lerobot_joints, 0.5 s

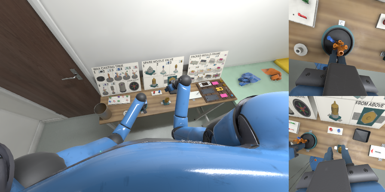R joints 16 6 118 15 -104 -30, 510 -283 218, 39 15 -91, 35 -94 0, 30. L joints -37 13 85 -7 -88 37, 473 -45 69, 21 0 -98, 1 -100 0, 8. Torso joints 815. Base. Camera 96 -12 875, 50 -9 -86, -17 -99 0
{"right_j1.pos": 16.2, "right_j2.pos": 5.9, "right_j3.pos": 118.5, "right_j4.pos": 14.9, "right_j5.pos": -103.7, "right_j6.pos": -30.2, "right_grip.pos": 32, "left_j1.pos": -37.0, "left_j2.pos": 12.5, "left_j3.pos": 84.8, "left_j4.pos": -7.4, "left_j5.pos": -87.9, "left_j6.pos": 37.5, "left_grip.pos": 9, "t1.pos": 815.4, "forward.pos": 0.0, "left.pos": 0.0, "turn_left.pos": 0.0}

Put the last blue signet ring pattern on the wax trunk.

{"right_j1.pos": 16.2, "right_j2.pos": 5.9, "right_j3.pos": 118.5, "right_j4.pos": 14.9, "right_j5.pos": -103.7, "right_j6.pos": -30.2, "right_grip.pos": 32, "left_j1.pos": -37.1, "left_j2.pos": 12.4, "left_j3.pos": 84.9, "left_j4.pos": -7.4, "left_j5.pos": -87.9, "left_j6.pos": 37.5, "left_grip.pos": 29, "t1.pos": 815.3, "forward.pos": 0.1, "left.pos": 0.0, "turn_left.pos": 0.0}
